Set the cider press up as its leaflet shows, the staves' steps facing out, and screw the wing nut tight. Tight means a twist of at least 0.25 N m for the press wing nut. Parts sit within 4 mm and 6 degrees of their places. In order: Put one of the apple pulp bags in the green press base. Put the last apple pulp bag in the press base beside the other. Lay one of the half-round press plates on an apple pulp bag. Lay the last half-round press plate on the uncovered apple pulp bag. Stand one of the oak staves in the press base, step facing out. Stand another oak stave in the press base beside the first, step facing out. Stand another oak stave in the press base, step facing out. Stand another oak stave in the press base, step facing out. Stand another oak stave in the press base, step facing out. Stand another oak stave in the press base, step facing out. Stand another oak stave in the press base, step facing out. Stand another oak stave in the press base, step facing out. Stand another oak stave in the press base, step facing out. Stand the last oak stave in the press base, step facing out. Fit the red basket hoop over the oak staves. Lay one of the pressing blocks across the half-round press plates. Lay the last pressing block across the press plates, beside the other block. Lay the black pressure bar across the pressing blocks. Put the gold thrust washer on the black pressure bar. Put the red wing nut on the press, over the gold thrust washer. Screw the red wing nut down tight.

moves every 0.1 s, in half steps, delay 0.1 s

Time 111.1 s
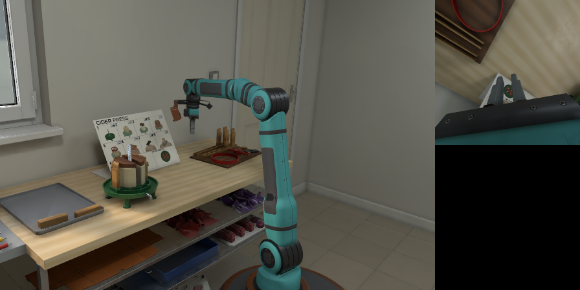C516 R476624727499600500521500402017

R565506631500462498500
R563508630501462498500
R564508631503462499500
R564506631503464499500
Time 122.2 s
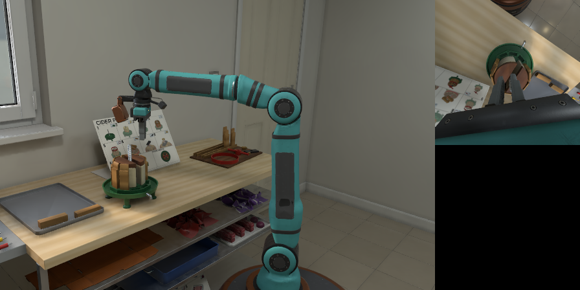C516 R432604621499600498500498400014

R605512613502480498500
R605516613502478500500
R606518614502478500500
R606518612502480500500
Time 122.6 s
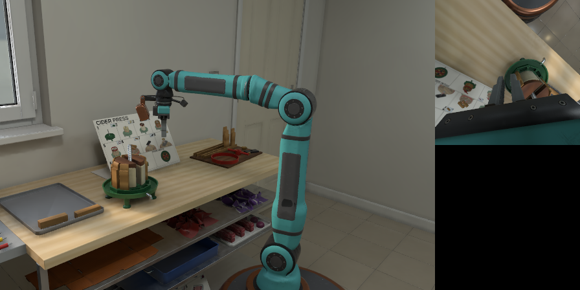C516 R451607642499600498513498401014

R604520614502480498500
R603520616502480498500
R600520617502478498500
R594520620502478499500
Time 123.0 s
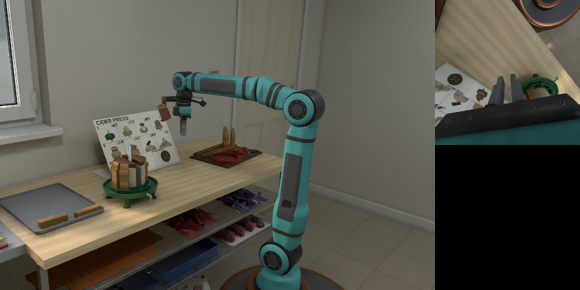C516 R470610663499600499526499403014

R589520625502478499500
R584520630503480499500
R580520633503480499500
R574520635503480499500
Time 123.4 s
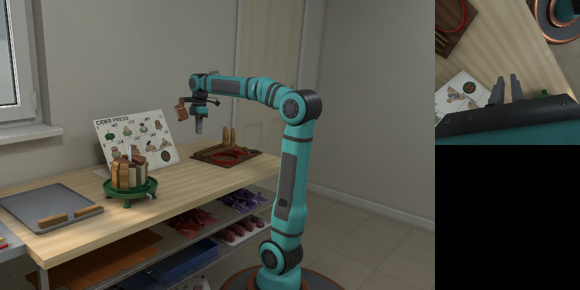C516 R485614686499600499538499408014

R567520638501478498500
R562520640501478498500
R557520642501478498500
R552520644503480499500
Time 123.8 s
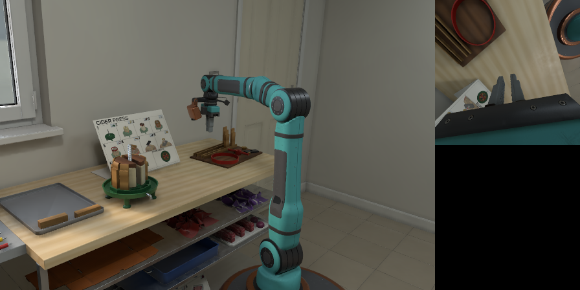C516 R497618711499600498551499414014

R547520646503480499500
R545520647503480499500
R543520647503480500500
R544520645501478498500
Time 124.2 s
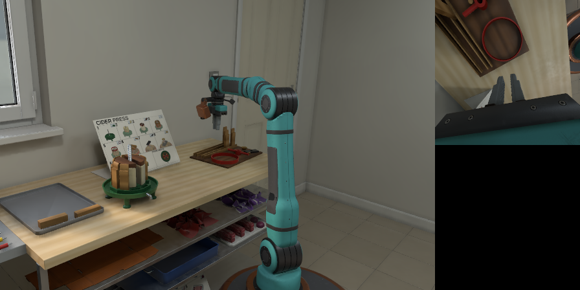C516 R506621737499600499561500421014

R542520646501478498500
R543522647501480498500
R543524645503480500500
R542524642503480500500
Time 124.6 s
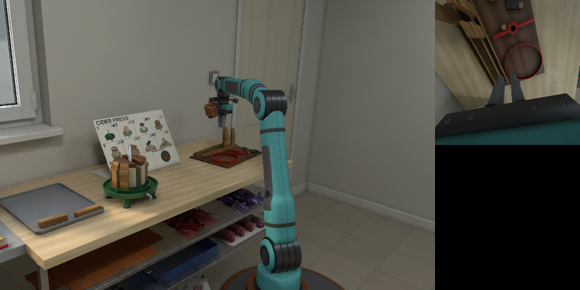C516 R514625764499600499571499430014

R540526631503480500500
R533526615501484499500
R525526583502488499500
R516522552502492499500
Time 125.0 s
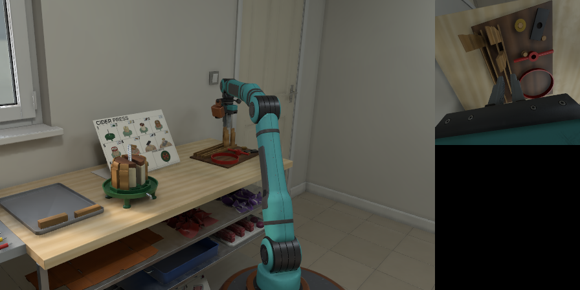C516 R521630788499600499579500438014

R508514524
hold
hold
hold
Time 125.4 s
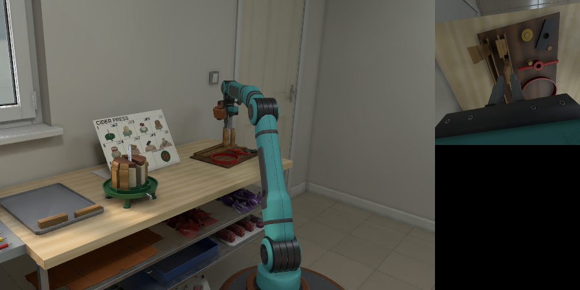C516 R522633793500600499580500441014

hold
hold
R498496497
R495496494
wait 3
